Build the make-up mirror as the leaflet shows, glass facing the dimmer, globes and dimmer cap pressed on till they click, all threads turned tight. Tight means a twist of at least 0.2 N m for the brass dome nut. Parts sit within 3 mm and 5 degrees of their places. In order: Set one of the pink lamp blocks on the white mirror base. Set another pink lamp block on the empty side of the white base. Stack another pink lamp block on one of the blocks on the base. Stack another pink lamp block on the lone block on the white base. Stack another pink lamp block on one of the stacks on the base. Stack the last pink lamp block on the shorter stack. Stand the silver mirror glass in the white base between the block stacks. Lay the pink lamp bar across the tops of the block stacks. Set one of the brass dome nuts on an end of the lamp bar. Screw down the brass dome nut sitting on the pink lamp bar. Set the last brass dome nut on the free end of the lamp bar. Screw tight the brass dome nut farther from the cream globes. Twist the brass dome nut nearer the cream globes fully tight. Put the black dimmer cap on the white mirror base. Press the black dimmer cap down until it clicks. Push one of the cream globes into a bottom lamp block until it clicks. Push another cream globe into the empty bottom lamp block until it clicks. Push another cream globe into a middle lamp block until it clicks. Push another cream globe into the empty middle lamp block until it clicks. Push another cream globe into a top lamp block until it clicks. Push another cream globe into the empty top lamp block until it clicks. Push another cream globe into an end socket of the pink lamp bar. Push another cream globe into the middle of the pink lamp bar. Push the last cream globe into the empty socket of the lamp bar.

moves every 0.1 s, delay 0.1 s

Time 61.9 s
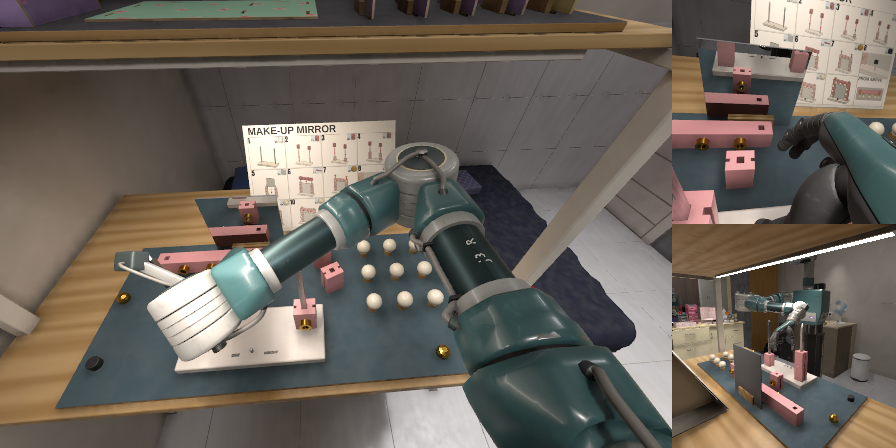C546 R454609318464591520542496591070t515505624i524589626m507590625r490540566l478539560e531559325 E483545

R512506517489539499500
R512505516491539500500
R512504515492539500500
R513504514492539500500
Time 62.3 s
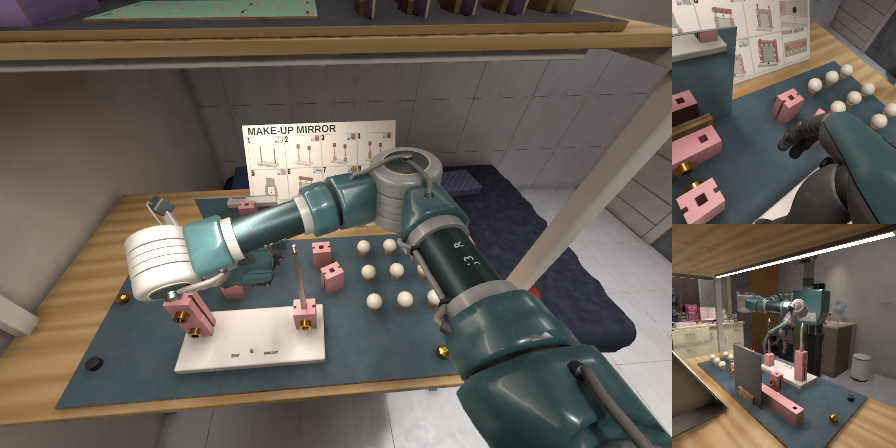C546 R460612325478595521584508554070t515505624i524589626m507590625r490540566l478539560e526559324 E483545

R513503513493540501500
R513503511493540501500
R513504510493540501500
R513504509493539502500
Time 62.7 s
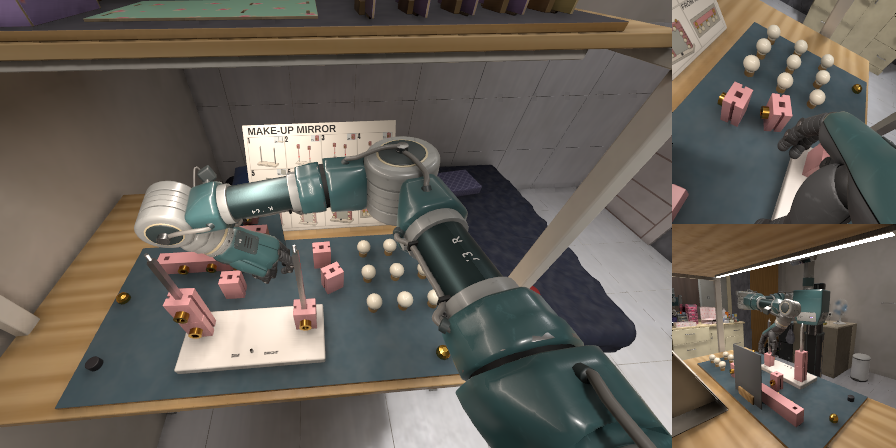C546 R466614331489597520599511497070t515505624i524589626m507590625r490540566l478539560e525556324 E483545

R513504508494539503500
R514503507494539504500
R514504506494539505500
R514504505495540506500
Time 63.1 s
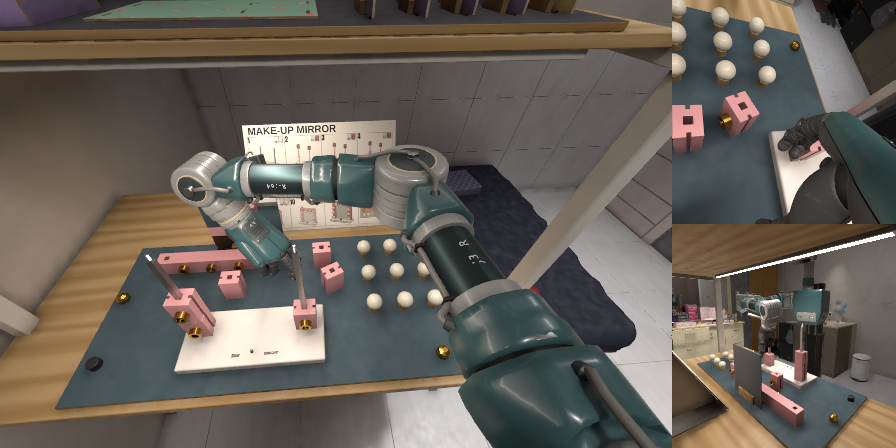C546 R472615335496599515581512443070t515505624i524589626m507590625r490540566l478539560e529560325 E483545

R513505504496540506500
R513504504498539506500
R513505504499539506500
R513504504500540505500e538465500
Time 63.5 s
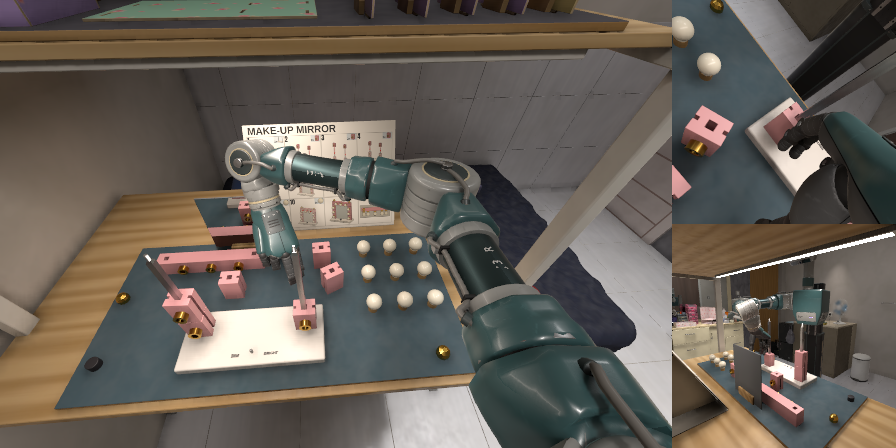C546 R478617337495599511535512407070t515505624i524589626m507590625r490540566l478539560e542565325 E483545

R512503506500540503500
R512500510500542501500
R511502510498541499500
R510500513496540496500
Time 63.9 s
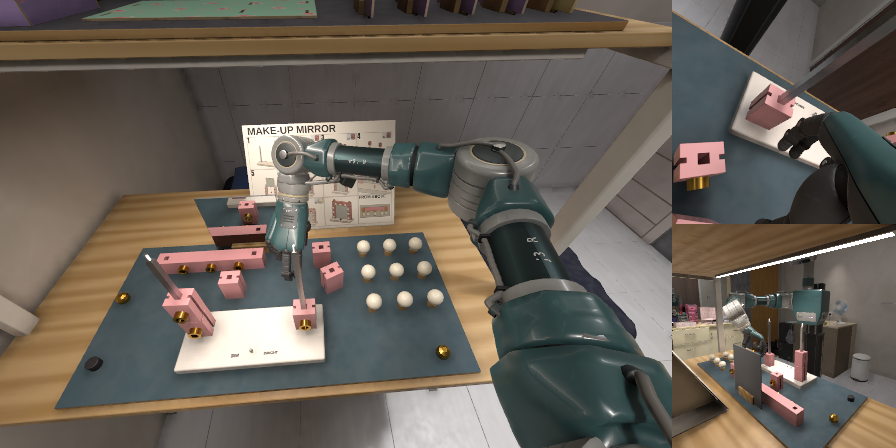C546 R483619341499599513470512405070t515505624i524589626m507590625r490540566l478539560e560556324 E483545

R509498516494539493500
R508497520490538492500
R508496523487537492500
R509497526483535493500
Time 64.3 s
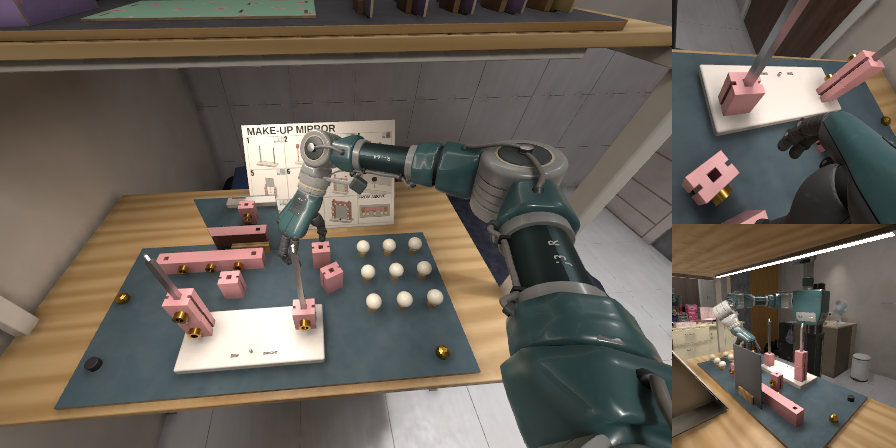C546 R488618349513599497424508435070t515505624i524589626m507590625r490540566l478539560e563556323 E483545

R509499527481533495500e489496503
R508502525481530497500
R507504523483525498500
R505510515487517499500
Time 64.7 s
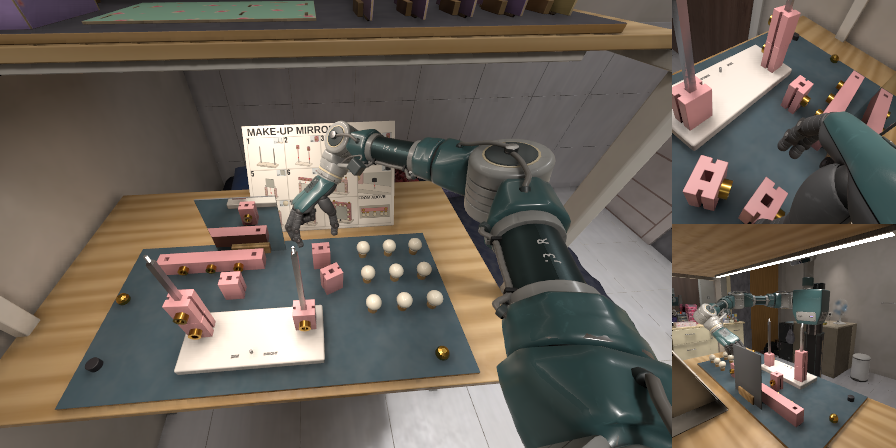C546 R491618358512594468404502470070t515505624i524589626m507590625r490540566l478539560e560556324 E483545

R503512509492510500500
R501509503
R500504500499501500500
hold
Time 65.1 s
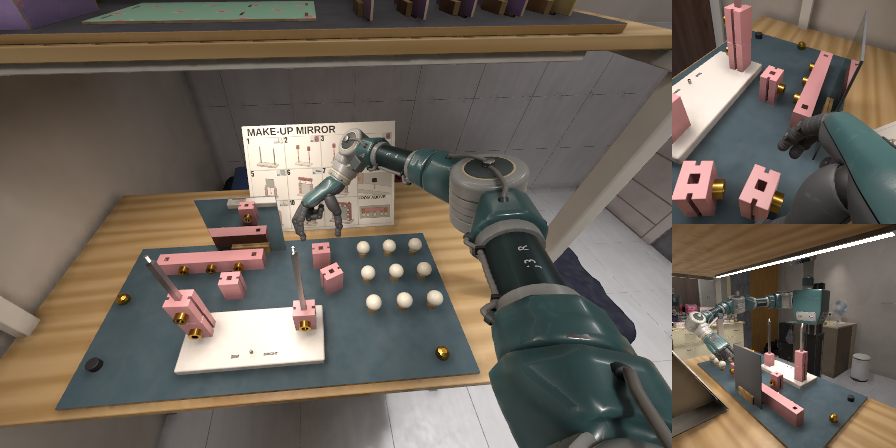C546 R492623362506588454401500488070t515505624i524589626m507590625r490540566l478539560e556562324 E483545

hold
hold
hold
R500511493t500503500i500498500m500497500
R501523488t500505500i500496500m500495500
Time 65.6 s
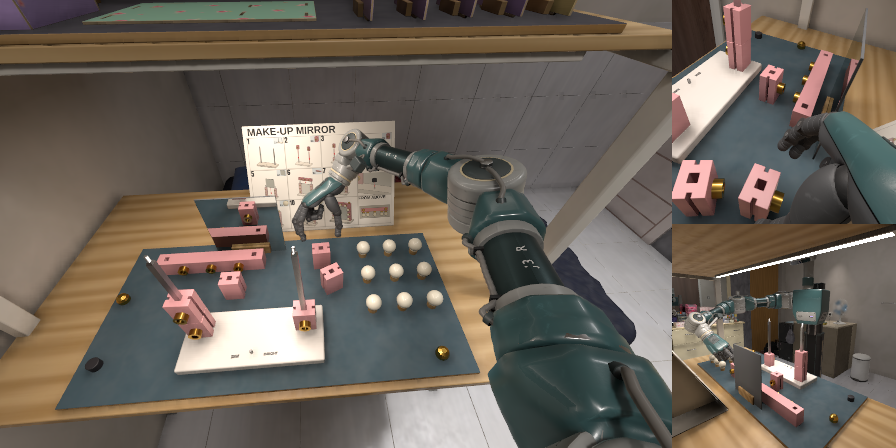C546 R492623362506588454401500488070t515505624i524589626m507590625r490540566l478539560e556562324 E483545

R501528486500501500500i500496500
R501524489t500505500i500496500m500495500
R500516492t500504500i500496500m500495500
R500509496t500504500i500495500m500495500
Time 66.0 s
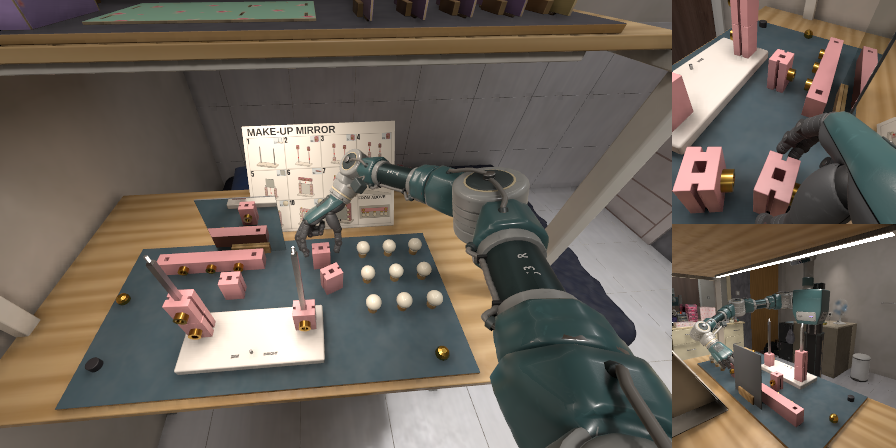C546 R493634358505588453401500488059t516510624i524585626m507584625r490540566l478539560e559567323 E483545

Rt499504500i500495500m500495500
Rt499504500i500495500m500495500
R499499498t500504500i500495500m500495500
Rt500504500i500495500m500495500
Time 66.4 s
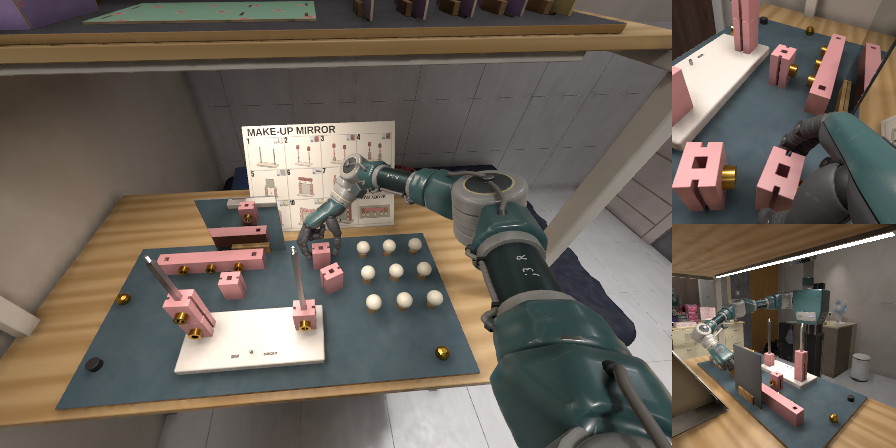C546 R493635357505588454401500488048t515515624i524579626m507578625r490540566l478539560e559568323 E483545

Rt500504500i500495500m500495500
R500498499t500504500i500494500m500495500
R499489498501499500500t500499500i500494500m499500500
R497477495502496500500t500501500i500499500m500499500
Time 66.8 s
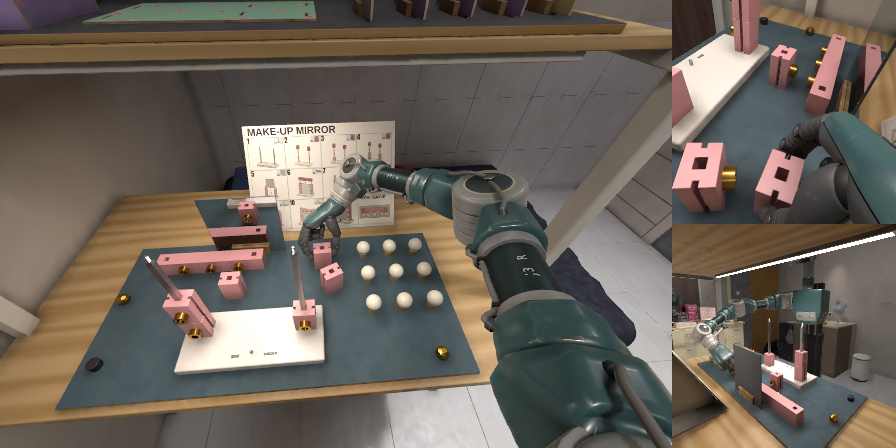C546 R493635357506588454401500488041t515517625i524573626m507573626r490540566l478539560e559568323 E483545

R489464483508486498500t501510498i499497499m500496498r500500499l500500499
R482458471514476497500t502520496i499494498m500491497r500500497l501500497
R477461463518469498500t502524495i499490498m500490497
R478470461519467499500t501522495r500500497
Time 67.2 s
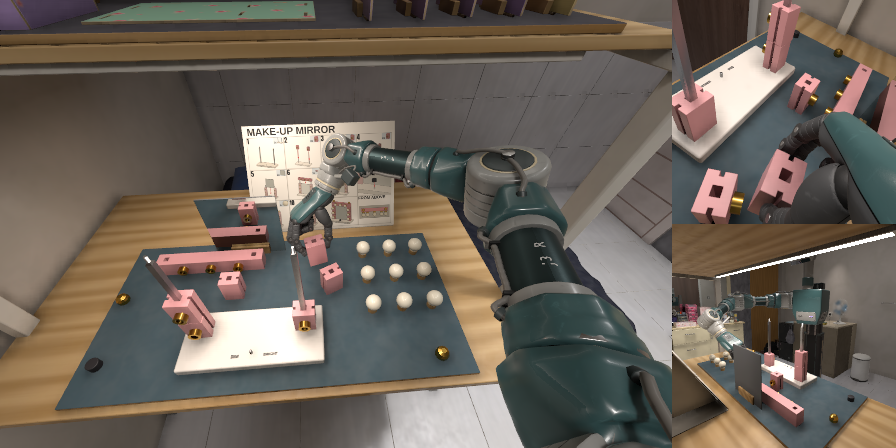C546 R488621350517594470407506465039t515519624i524573625m506573625r490540564l479539558e561558323 E483545

R480476460519466502500i499488498m499489497r500500497l501500498
R481478460517466504500l500500498
R483480460515466506500r500500497l500500498e494481499
R484481461514465507500m500489497r500500497l500500498
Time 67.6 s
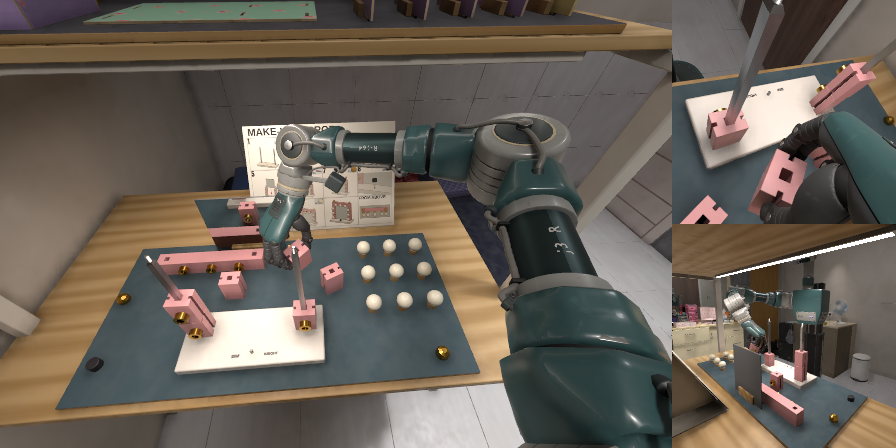C546 R480610333518598509438519424038t515519624i524572626m506572625r490540561l479539555e559545323 E483545

R487481461511464508500
R489481463509463507500r500501498l500501498
R492482466508463506500
R494481468507463505500
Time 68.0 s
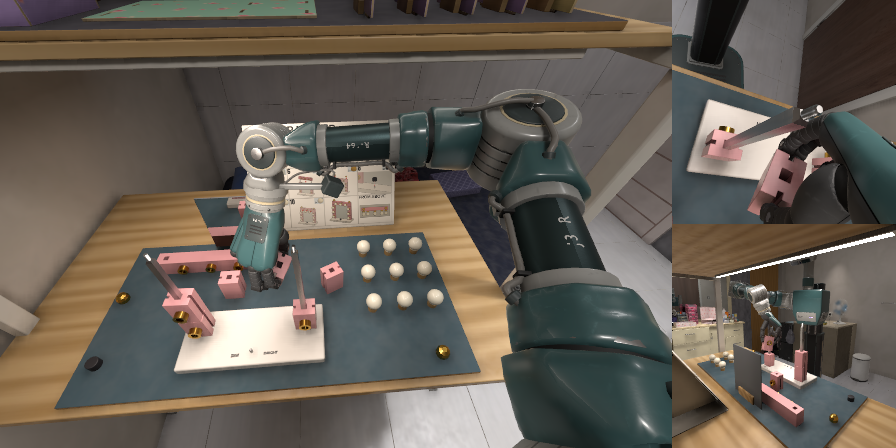C546 R474601319496596529483528405038t515519624i524572626m506572625r491541558l479540553e556540323 E483545

R498481471506462502500t502522495r499501498l500501499
R501481475506462499500
R504480480506463496500
R506478482506463493500r500502499l500501499
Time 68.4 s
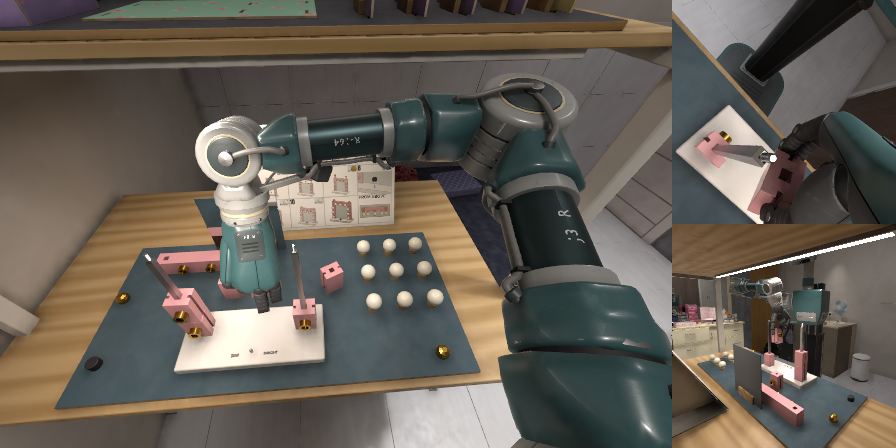C546 R474593309479593530534536413038t515519624i524572626m506572625r490541556l478541552e551535323 E483545

R509475485506463491500e483478495
R511473487507464488500
R512470489508466485500e481463487
R512468490509467482500e479445476
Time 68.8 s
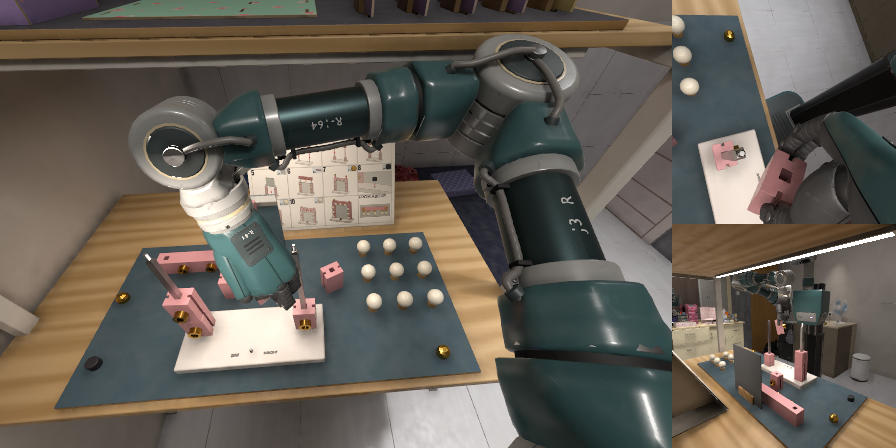C546 R478583304478593528574535442038t515519624i524572626m506572625r490543556l478542551e546528321 E483545

R512466491511469480500e479432463
R513466492512471479500e480432454
R512469495512474480500e484445455
R510474498512478483500e488458458
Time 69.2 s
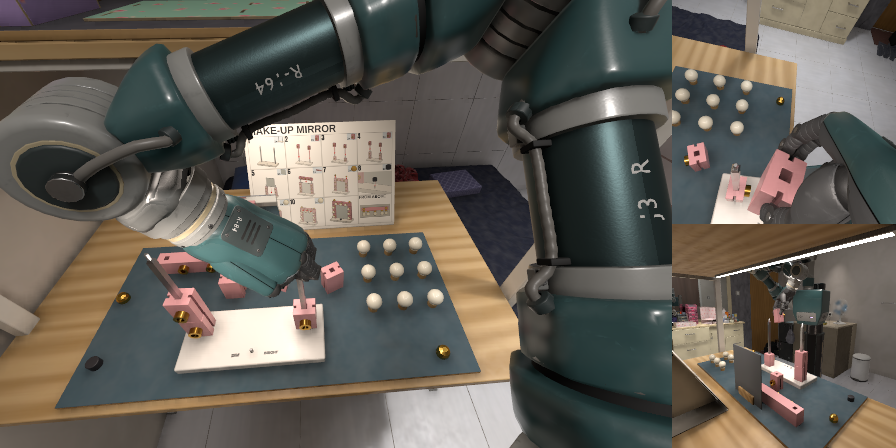C545 R485568302491592537599513490038t515519624i524572626m506572625r490543556l478542551e537497303 E483545

R507481501510484488500e493473470
R504487502507490492500e496482478
R502494502504495496500e498489485
R500498500e499493489
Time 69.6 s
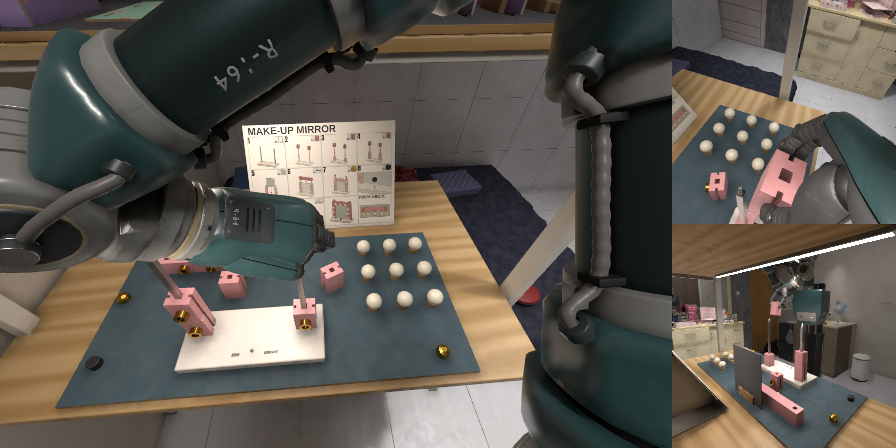C546 R488562303496589546600501508038t515519624i524572626m506572625r490543556l478542551e535489294 E483545

R499499499e499496495
hold
hold
hold
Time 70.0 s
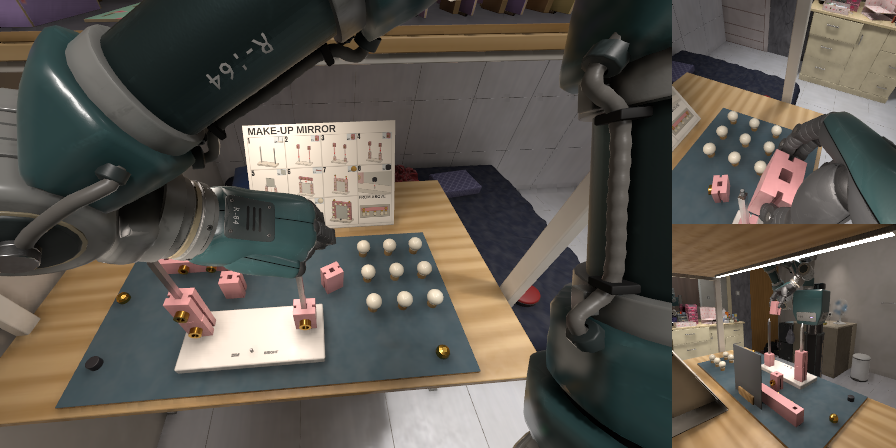C546 R488562303496588546600501508038t515519624i524572626m506572625r490543556l478542551e535487291 E483545

hold
hold
hold
R500500498
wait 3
R499500506495500498500t501518497i499491498m500491498
R498500514490500497500t501515497i499492498m500493498
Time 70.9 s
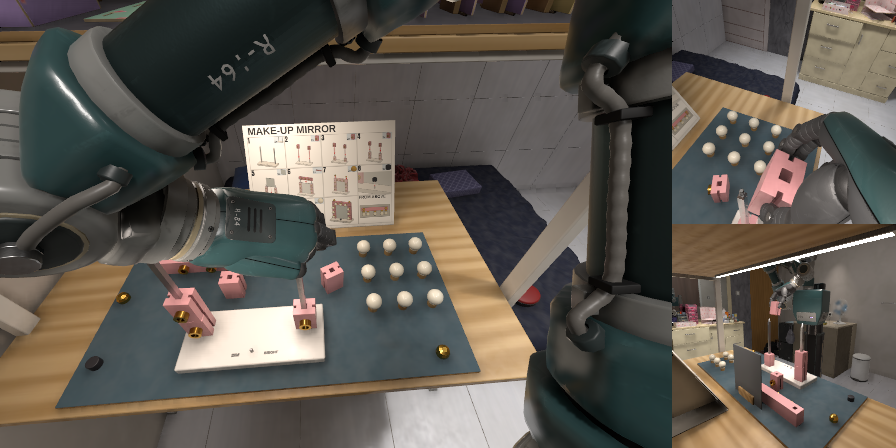C546 R488562303496588546600501508038t515519624i524572626m506572625r490543556l478542551e535487291 E483545

R498501521487500497500t501514498i499493499
R498502523487500497500t501512498i499494499m499494498e504510511
R498507518491500498500m499495499e499502502
R498511511t501511499i500495499e496501500
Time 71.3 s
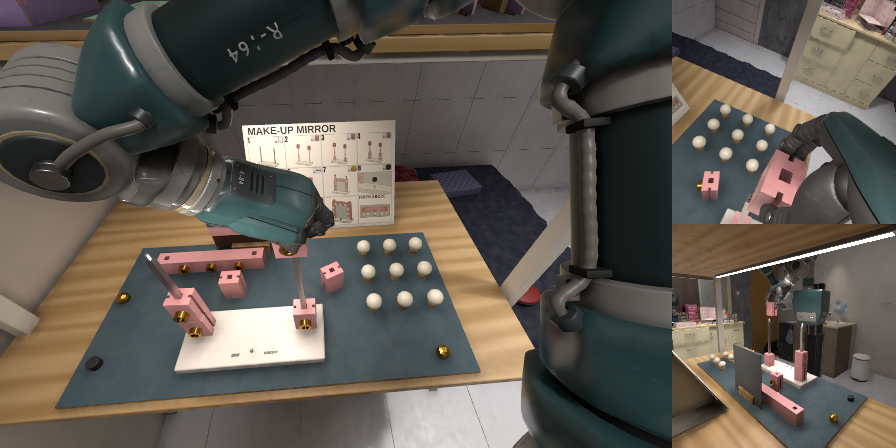C546 R487563310500595531600498508039t515518624i524572626m506572625r490543556l478542551e537491296 E483545

R498514504e495503504
R499518501t500510499e495506507
R500526499e492509509
R500535499m500496499
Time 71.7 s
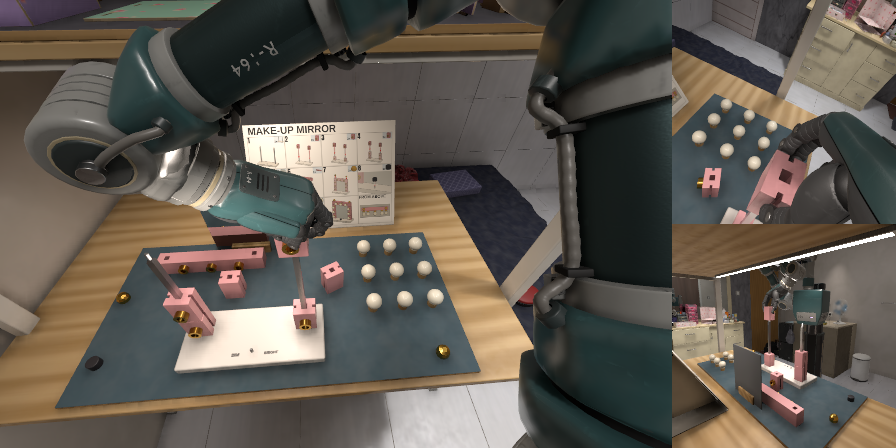C546 R487570314500596528600497508039t515518625i524572626m506572626r490543556l478542551e534493298 E483545

R499535498504499500500e488516514
R499530497508499501500e486513510
R500518496513500502500
R500507495516500502500
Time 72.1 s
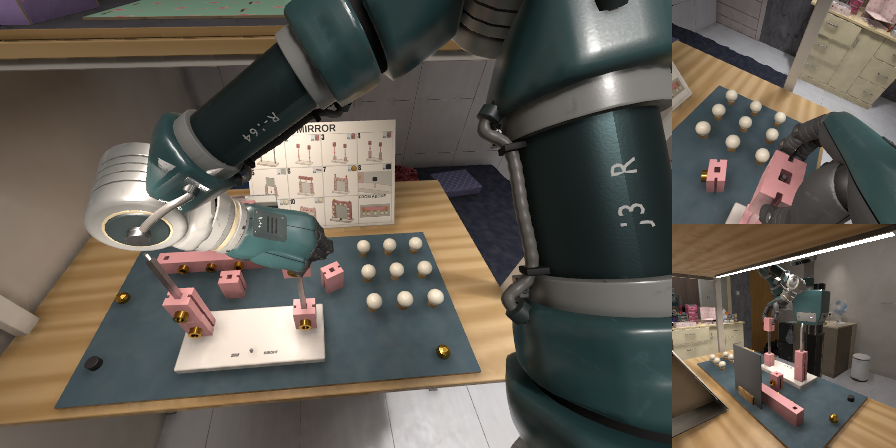C546 R487584314499594535600497509039t515518625i524572626m506572626r490543556l478542551e528498301 E483545

R499501496514499501500
R499500497509500500500
R500499498504500500500
hold
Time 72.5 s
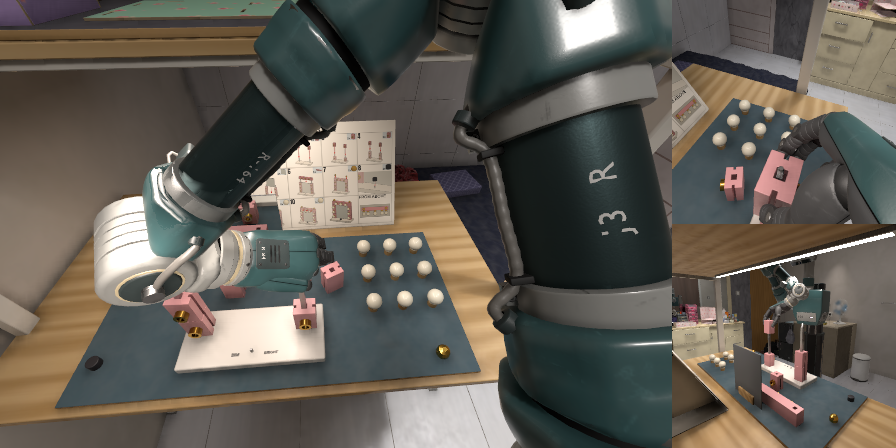C546 R487585314498587550600497509039t515518625i524572626m506572625r490543556l478542551e524496299 E483545

hold
hold
R499514499
R499531499
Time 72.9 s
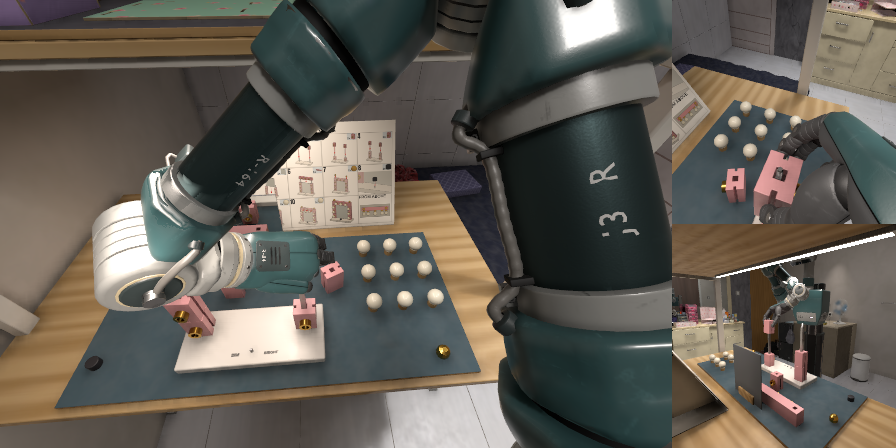C546 R487585314498586551600497509039t515518625i524572626m506572625r490543556l478542551e523497300 E483545

R500545500e482534524
R500550499500500500500e486546532
R501546499t502510498e490547530
R501536499
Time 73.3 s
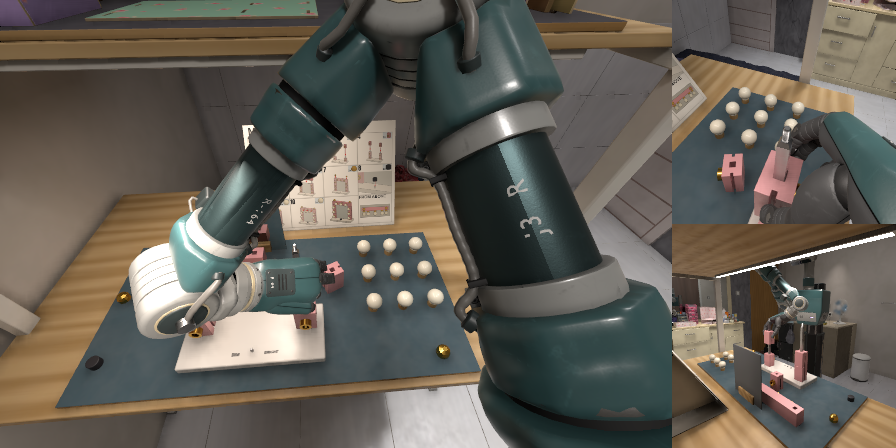C546 R488601314498586550600497509039t514518625i524572626m506572625r490543556l478542551e518509308 E483545

R501523498500500500500
R500512498i499496499
R500504498t501510499
hold
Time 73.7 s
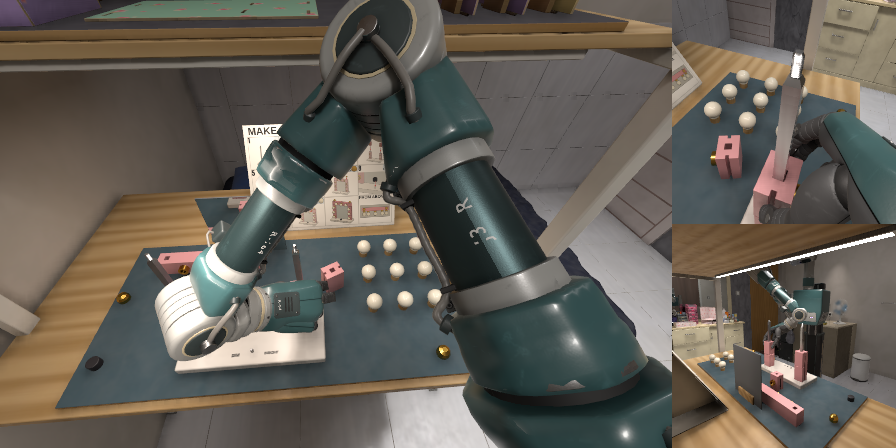C546 R488613313498586550600497509039t515517624i524572625m506572625r490543556l478542551e514519312 E483545

hold
R500502499t500508499i500497499m500498499
R500503499t500503500i500499500m500499500
R500501499t500499500i500501500m500501500
R501499499i500501500m500502500
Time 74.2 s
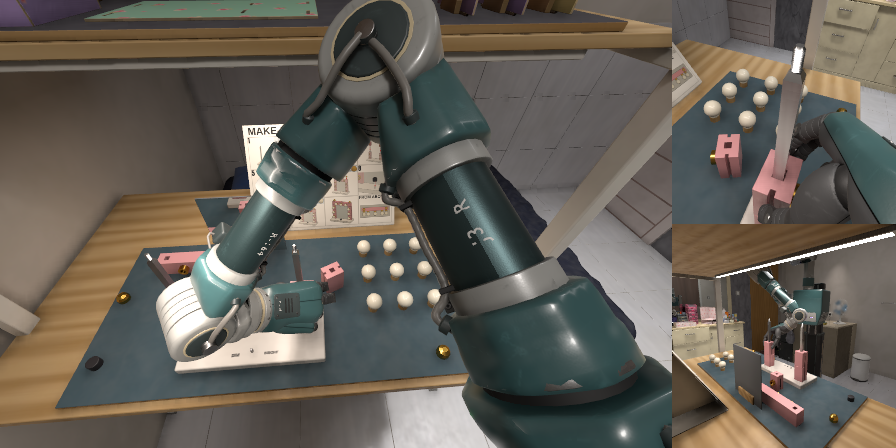C546 R488613313498586550600497509040t516517624i524572625m506572625r490543556l478542551e514519312 E483545

Rt499498500i500502500m500502500
R500499498t500498500i500503500m500503500
R500497491t500495500i500507500m500507500r500499501l500499501
R502493483500501500500t500489499i500512500m500512500r500499502l500500503
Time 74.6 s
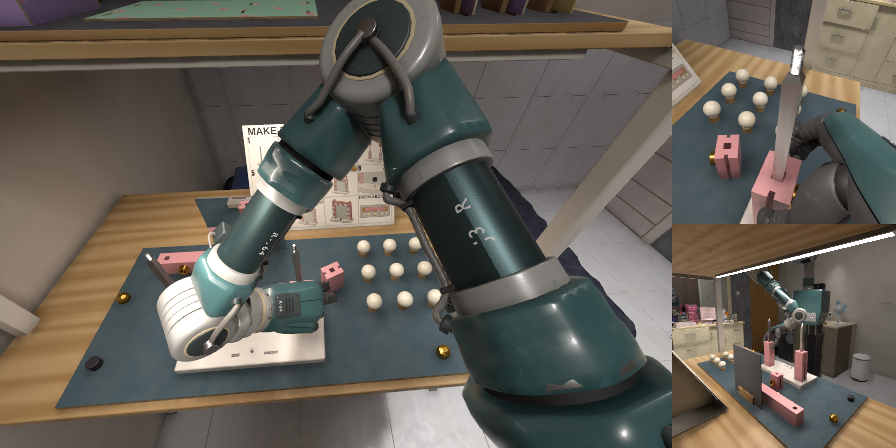C546 R488613313498587550600497509046t516514625i524575625m506575625r490543556l478542551e514519312 E483545

R506484475499502501500t499489500i500513500m500513500r500498506l500499504
R513475474498505502500t499494500r500499504l501498506
R530473486495512505500m500505500r500497504
R545476503493518508500t500501500r500498503l500499502
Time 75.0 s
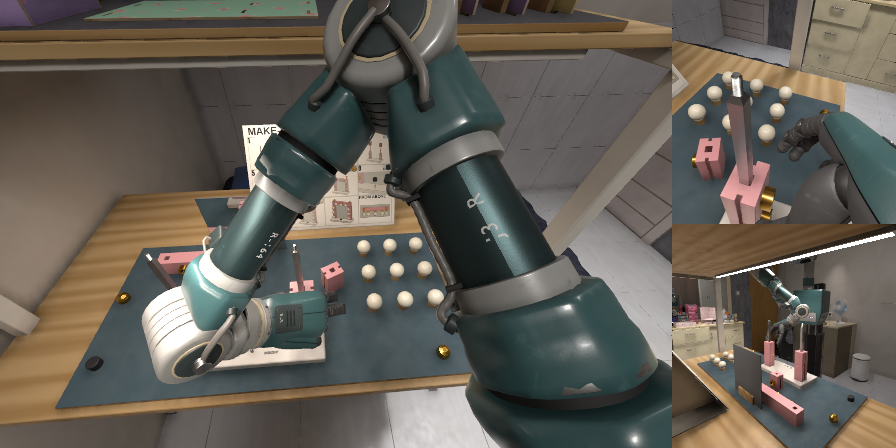C546 R493605304499588548600499503070t515503624i524588625m506588625r490541561l478540556e522512312 E483545

R549483522492523511500r500499503l500500502
R544490536492524511500r500500502
R530498548494525508500r500500502e564511500
R516504554496525504500r500500502e531515503
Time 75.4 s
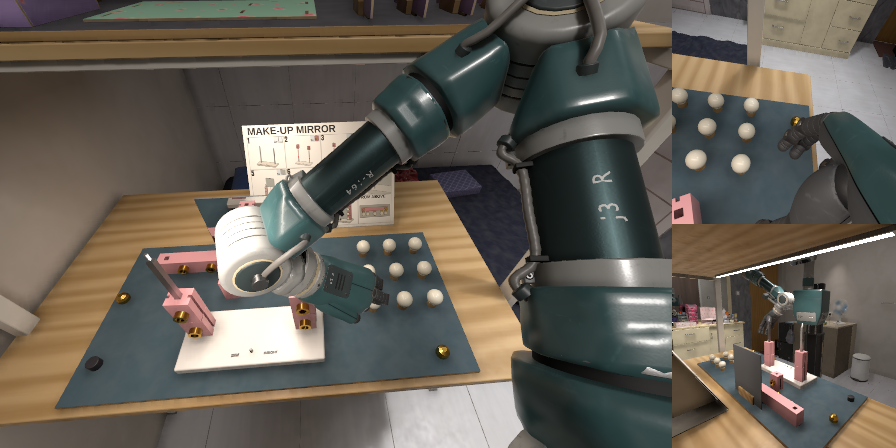C546 R511599315499593538595513471070t515504624i524589625m506589625r490539564l478540559e555513313 E483545

R499511557498526499500r500501501e497519511
R487517554499528495500r500501501l501499501
R472524542500530491500
R461529525501531488500
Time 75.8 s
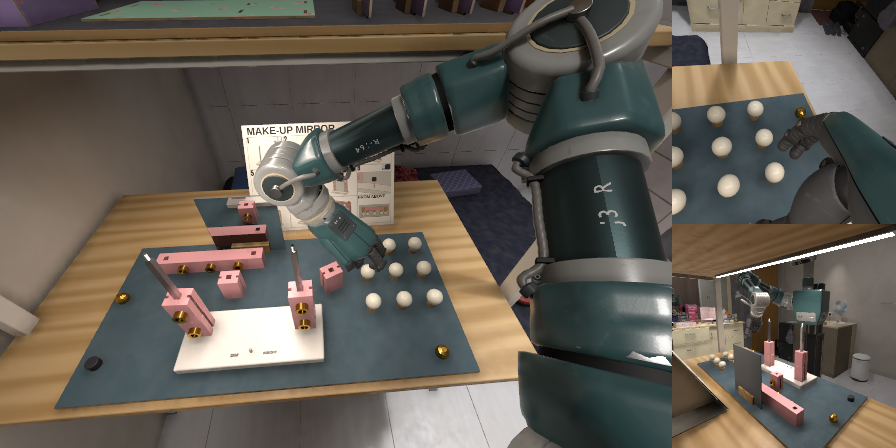C546 R510605337515594531576509435070t515504624i524589625m506589625r490540566l479539559e546523319 E483545

R459533506502526488500e440543513
R465533493502519491500e456545509
R479528490502510494500e474535505
R490520493501504497500e486522502
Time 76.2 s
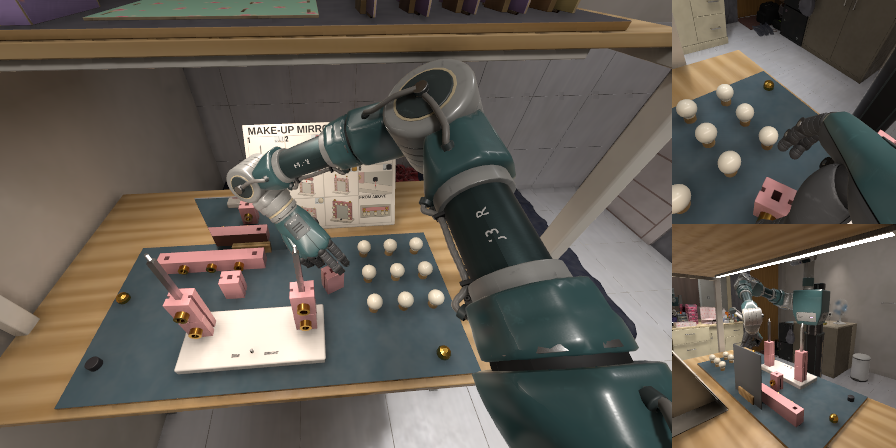C546 R498616340538590524552501415070t515504624i524589625m506589625r490540566l479539560e530536322 E483545

R496511497e492509500
R498505498e498505500
Re499502500
hold
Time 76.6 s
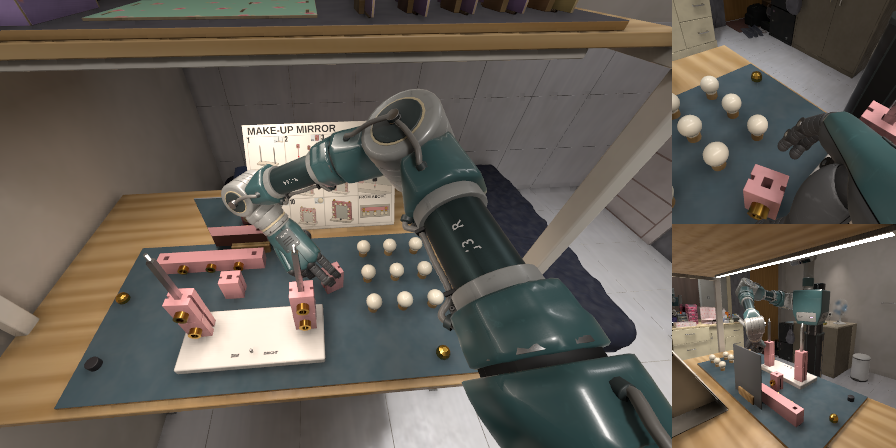C546 R496622339541588523549500413070t515504624i524589625m506589625r490540566l479539560e526542323 E483545

hold
R502513501t500503500i500497500m500497500
R506526503500501500500t500505500i500495500m500495500
R508531503i500495500m500495500e503524503
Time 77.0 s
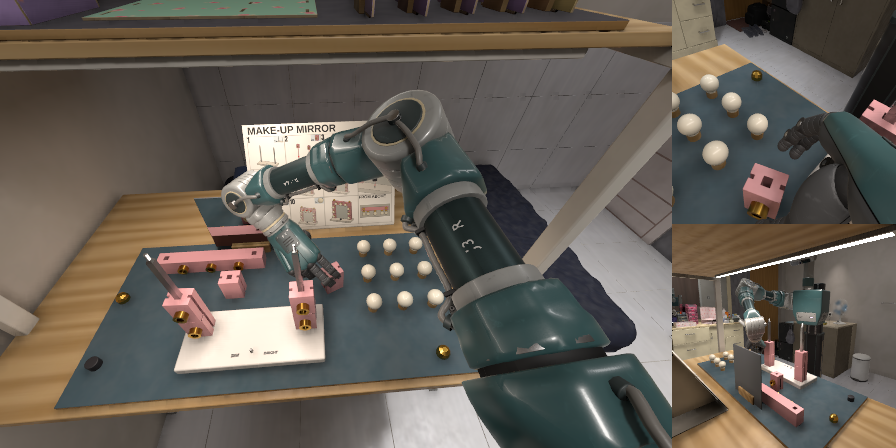C546 R497626340541588523549500413067t515505624i524588625m506588625r490540566l479539560e525545324 E483545

R508526503t500505500i500495500m500495500e506524503
R505518501t500504500i500495500m500495500e505519502
R502510500t500504500i500495500m500495500
R500504499t500504500i500495500m500495500
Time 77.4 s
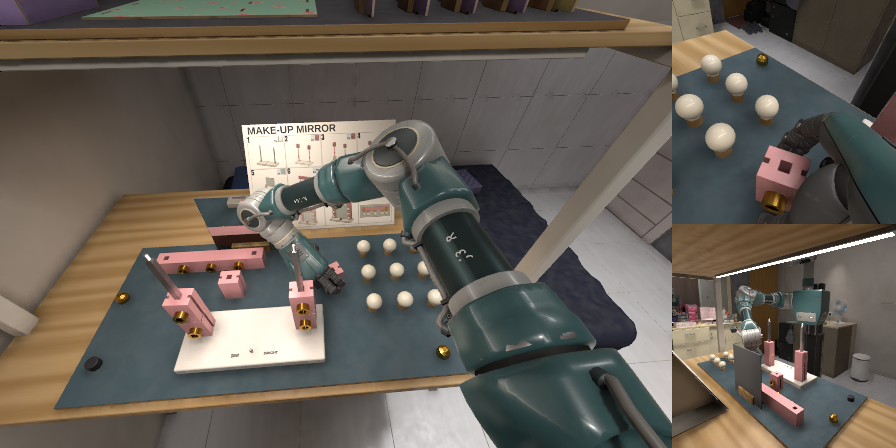C546 R499636341541588522548500412055t515511624i524581625m506582625r490540566l479539560e527553324 E483545

Rt500504500i500495500m500495500
Rt500504500i500495500m500495500
Rt500504500i500495500m500495500
Rt500504500i500495500m500495500
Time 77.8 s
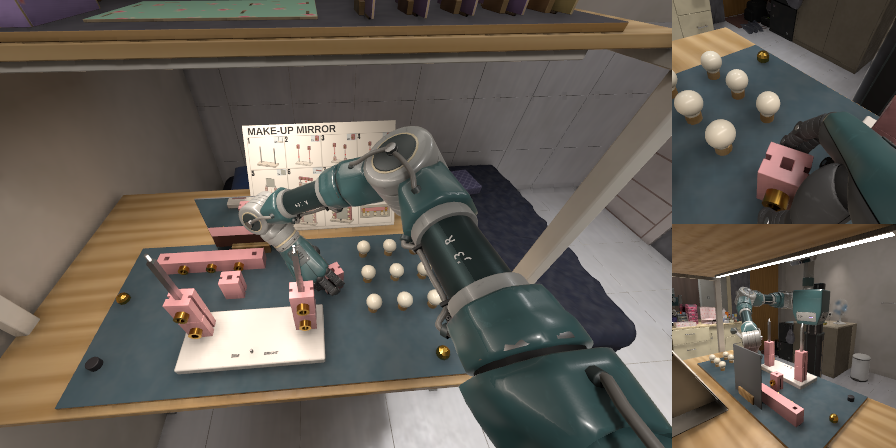C546 R500637341541588523548500412046t515515624i524576625m506576625r490540566l479539560e527553324 E483545

R499499499t500504500i500495500m500495500
Rt500499500i500501500m500498500
R499497499t501508499i499497499m500497499r500500499l500500499
R499489499500499500500t501517497i499493499m500494498r500500497l500500497
